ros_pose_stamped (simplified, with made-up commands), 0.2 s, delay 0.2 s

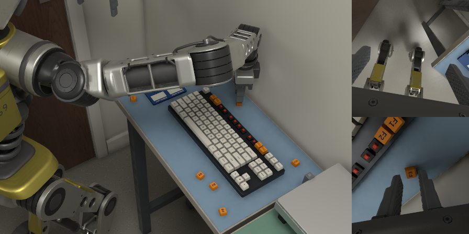R 435 -462 41, 0 0 -100, 88 48 0, 24. L 404 -3 206, 0 0 -100, 0 -100 0, 110. Base. Camera -493 -780 1025, 58 33 -75, 50 -87 0
right_pose: {position: {x: 0.4354, y: -0.4622, z: 0.0415}, orientation: {x: 0.509, y: 0.861, z: -0.001, w: 0.000}}
right_gripper: {position: 0.0240}
left_pose: {position: {x: 0.4035, y: -0.0034, z: 0.2060}, orientation: {x: -1.000, y: 0.000, z: 0.000, w: 0.000}}
left_gripper: {position: 0.1100}
base: {forward: 0.0000, left: 0.0000, turn_left: 0.000}

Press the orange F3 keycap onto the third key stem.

right_pose: {position: {x: 0.4336, y: -0.4650, z: 0.0179}, orientation: {x: 0.512, y: 0.859, z: -0.001, w: 0.000}}
right_gripper: {position: 0.0280}
left_pose: {position: {x: 0.4036, y: -0.0034, z: 0.2058}, orientation: {x: -1.000, y: 0.000, z: 0.000, w: 0.000}}
base: {forward: 0.0001, left: 0.0000, turn_left: 0.000}
